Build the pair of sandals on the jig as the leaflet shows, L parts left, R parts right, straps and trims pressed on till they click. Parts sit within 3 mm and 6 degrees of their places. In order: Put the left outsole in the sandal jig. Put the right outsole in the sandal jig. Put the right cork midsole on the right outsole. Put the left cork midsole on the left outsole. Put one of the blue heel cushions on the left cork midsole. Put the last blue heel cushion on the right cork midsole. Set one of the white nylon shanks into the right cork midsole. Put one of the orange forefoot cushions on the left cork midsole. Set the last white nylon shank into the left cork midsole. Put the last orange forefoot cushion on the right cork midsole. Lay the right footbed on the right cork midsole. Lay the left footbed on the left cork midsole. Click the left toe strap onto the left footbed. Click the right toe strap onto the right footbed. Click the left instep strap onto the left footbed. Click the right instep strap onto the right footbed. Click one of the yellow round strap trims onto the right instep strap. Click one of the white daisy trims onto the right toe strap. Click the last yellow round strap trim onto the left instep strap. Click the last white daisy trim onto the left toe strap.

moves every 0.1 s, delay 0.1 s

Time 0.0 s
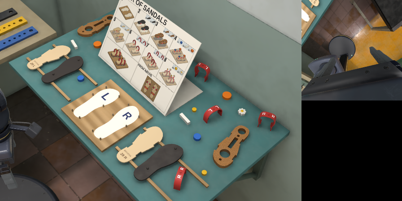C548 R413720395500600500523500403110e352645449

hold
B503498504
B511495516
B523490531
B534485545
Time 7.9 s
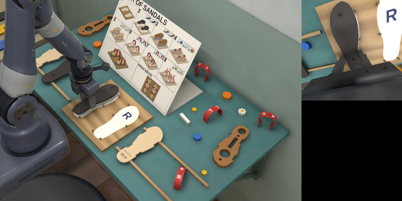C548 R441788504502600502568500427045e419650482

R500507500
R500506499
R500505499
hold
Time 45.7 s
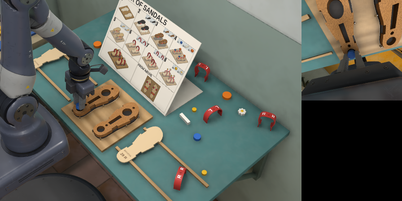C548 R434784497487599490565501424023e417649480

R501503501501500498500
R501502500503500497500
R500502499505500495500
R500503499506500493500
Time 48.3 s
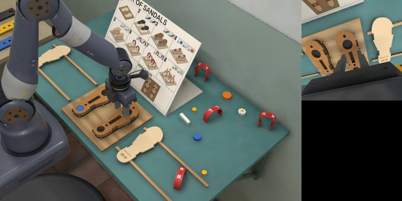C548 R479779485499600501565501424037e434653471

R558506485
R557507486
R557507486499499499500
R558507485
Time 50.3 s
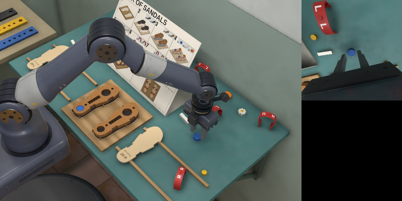C548 R538788470500600500566500425037e469681465

R498511501
R499509500
hold
hold
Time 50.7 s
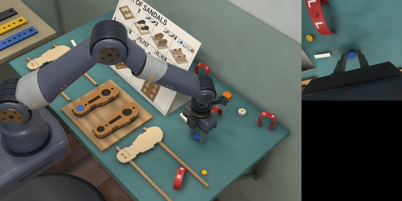C548 R537793470499600500566500425037e471683466

R500499500501500500482
hold
hold
hold
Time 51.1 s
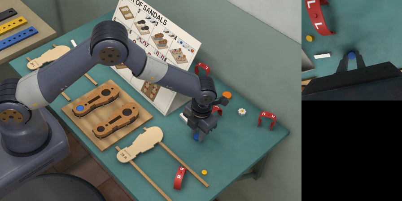C548 R538793471499600501566501425023e471683465

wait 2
R499491499500500500494
R495482500
R474479501499500500500
R451482502498500501500
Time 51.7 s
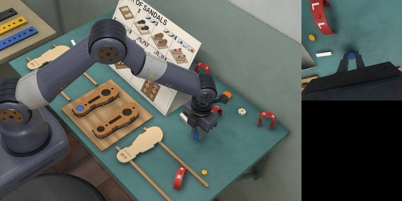C548 R537789470499600501566501425023e469681465

R439484502498500503500
R438487502498500504500
R438489502498500504500
R437490502497500503500
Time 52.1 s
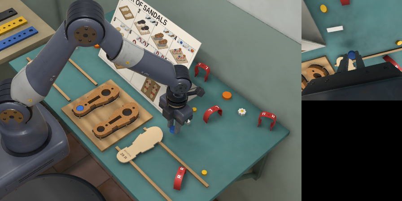C548 R510782472496600497566500425023e451663467

R438492503497500503500
R437494503497500504500
R438496502498500504500
R437498502498501504500
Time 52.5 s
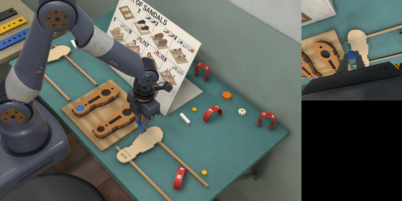C548 R486779473493600493566500425023e439655468

R438502502498501503500
R441506503498500503500
R459510502
R480511501
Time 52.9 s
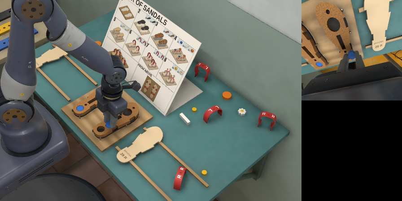C548 R457780474488599490565500424023e424649469

R494507500
hold
hold
hold
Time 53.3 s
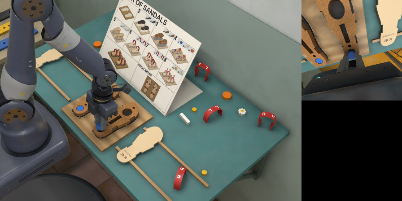C548 R454783474488599490565501424023e426650469

hold
hold
R501500500
hold
hold
R500500499
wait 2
R500503500
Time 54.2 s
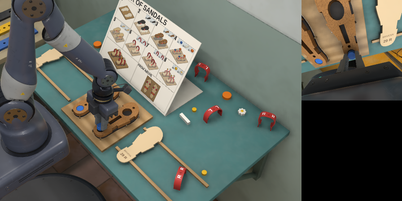C548 R455783474488599490565501424023e426650469

R500505500
R500504500
R501502501501500499500
R500502500503500497500
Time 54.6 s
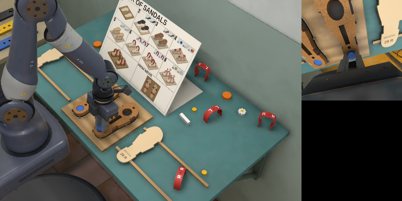C548 R455785474488599490565501424023e428651470

R500503499505500494500
R499503499506499493500
R499502499506499493500
R499501498504500495500
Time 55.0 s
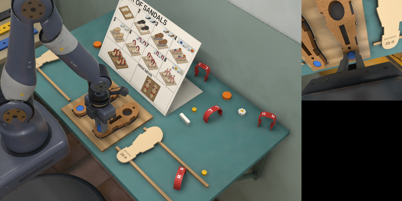C548 R455786474497600499566501425023e425650468

hold
R500500500
hold
R500500500500500500511
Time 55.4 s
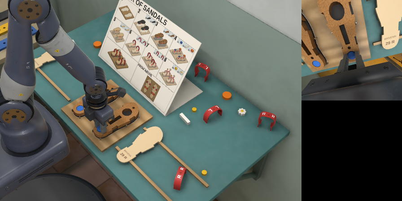C548 R454786474499600500566501425023e425649467

hold
hold
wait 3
R500490500
R505481501500498500500
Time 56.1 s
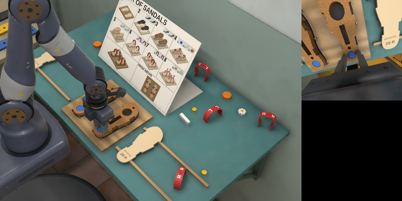C548 R454786474499600500566501425034e423649467

R527481506501488500500
R551487512501476499488
R563495514501468499500
R566500515502463499500
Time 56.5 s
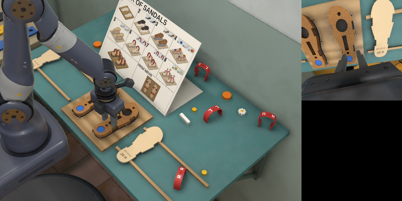C548 R466779477500600501578501438027e423649467

R564503515503461499500
R563506515503459499500
R563508514503458499500
R564510515503459499500
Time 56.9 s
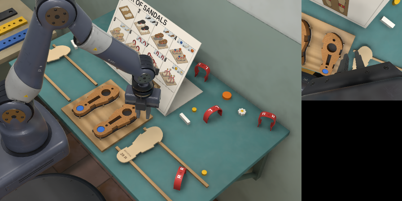C548 R494780483499600504600502491022e442657470

R562513514502463499500
R557515513502469500500
R543512510502478500500
R525508506501488499500
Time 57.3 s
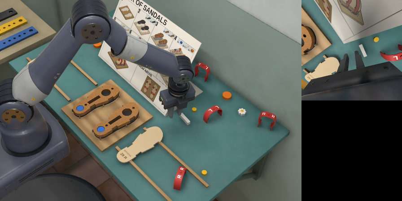C548 R521785489495600507589502545022e461673473

R510503502
R502500500500499499500
hold
hold
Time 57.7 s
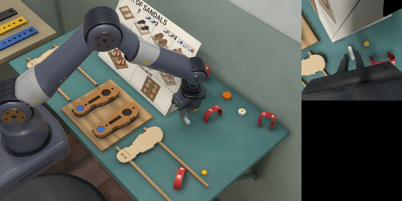C548 R528788491495600507584501555022e466678474

hold
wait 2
R498499500
hold
hold
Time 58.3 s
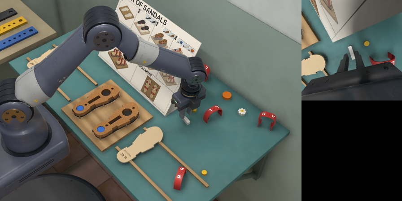C548 R528788491495600507584500555022e465678474

hold
R499505499501500500500
R499510500
R499511500
R499508500
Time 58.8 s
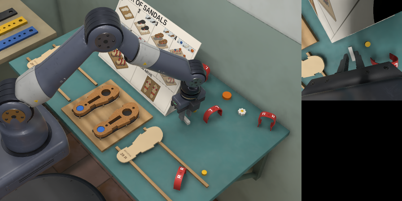C548 R528791491495600508584500555022e467680474

R499504499
hold
hold
R499499500500500500478
hold
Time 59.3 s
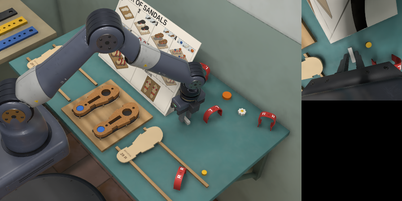C548 R528792491495600508584500555022e467680474

hold
hold
hold
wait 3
R499491500
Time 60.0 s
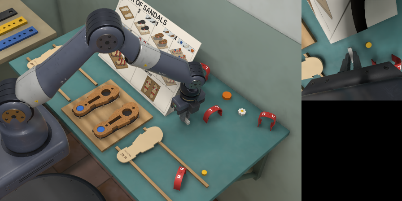C548 R528792491495600508584500555011e467680474

R497480499500502500500
R485463498500513499500
R471453497500524497500
R456455496500533496500
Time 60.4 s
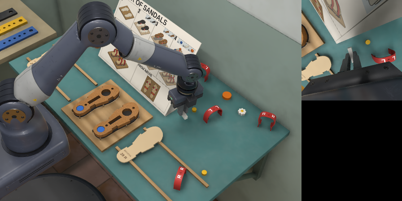C548 R521778490499600508593498538011e457668472

R447469495500538496500
R442483494499541496500
R439495493498542497500
R438507492497542497500
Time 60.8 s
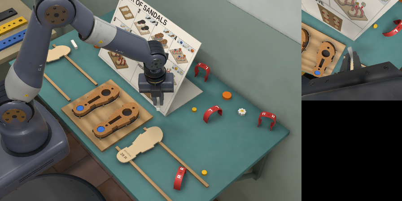C548 R500770488509599505599492487011e439656470

R439515492497541497500
R439521492497538498500
R443523493497532499500
R460521495498521500500
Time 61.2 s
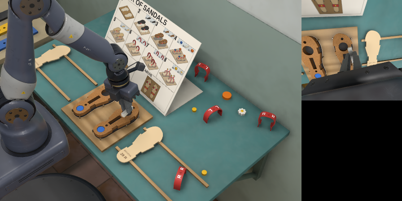C548 R474777485513599494575486436011e424649471

R481515498500510500500
R495508499
hold
hold
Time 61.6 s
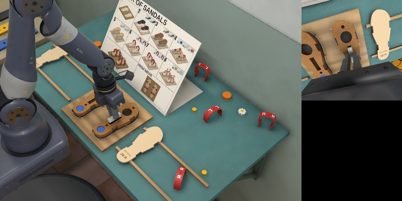C548 R466782484512599491565485426011e424650473

hold
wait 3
R500501500
hold
hold
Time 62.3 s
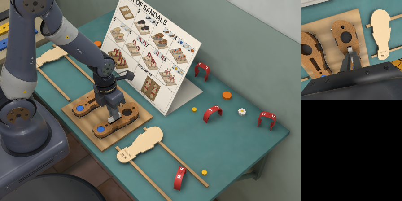C548 R466783484512599491565485426011e424650473

hold
R500503500499500500500
R500505500
R500504501
hold
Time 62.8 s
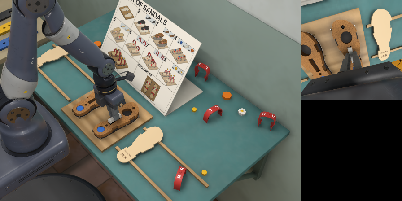C548 R466784484512599490565485426011e426650474

R500500501
R500500501
R500502500503500501500
R500503499506500502500
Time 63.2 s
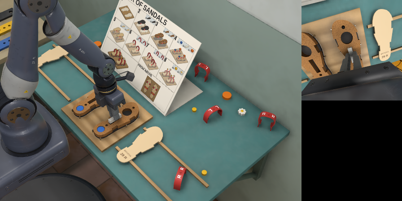C548 R466784485512599491565485426011e427651474

R500504498509500504500
R500504498511500505500
R501503498508500503500
hold
